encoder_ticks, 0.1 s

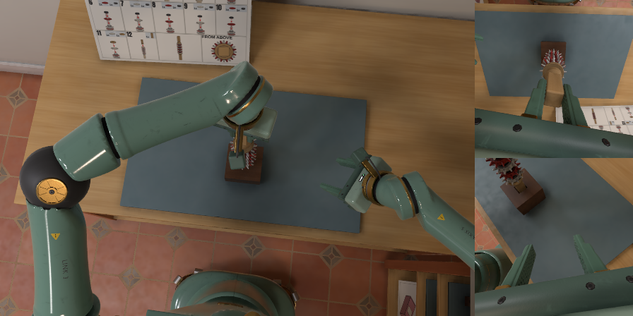R joints 106 67 -101 122 -101 58 -27, 473 -196 169, 27 51 -82, 89 -45 2, 59. L joints 135 8 -110 77 -85 105 -162, 499 15 323, -1 0 -100, 18 98 0, 24. Torso joints 280. Base. Camera 274 -21 1125, 21 5 -98, 13 -99 -2
3251,2814,903,3441,897,2708,1746,59,3588,2137,799,2920,1080,3240,201,24,280,0,0,2048

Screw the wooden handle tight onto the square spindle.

3251,2814,904,3441,897,2708,1746,59,3589,2132,796,2917,1080,3245,199,42,280,0,0,2048
